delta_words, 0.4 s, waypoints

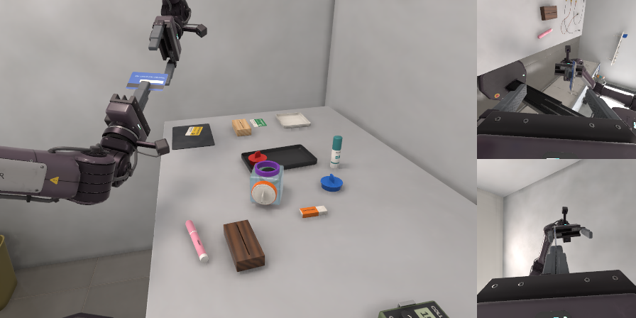R -216 164 681, 20 -51 84, 0 86 52, 0. L -206 136 807, -11 55 -83, -1 -83 -55, 110. Base. Camera 446, -2 46 89, 100 4 0

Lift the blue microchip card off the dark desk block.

R left 4 up 3 away 2 tipaway 1 ccw 1 tipright 1 L up 1 tipnear 1
